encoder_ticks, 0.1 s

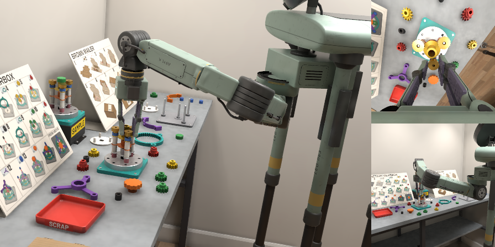R joints -57 106 74 106 70 101 40, 682 12 134, 0 0 -100, -100 4 0, 24. Torso joints 578. Base. Camera 951 1309 600, -30 -90 -31, -95 29 10
1399,3251,2891,3249,2848,3193,2498,24,578,0,0,2048

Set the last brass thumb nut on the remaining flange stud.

1400,3249,2889,3249,2850,3196,2518,38,578,0,0,2048
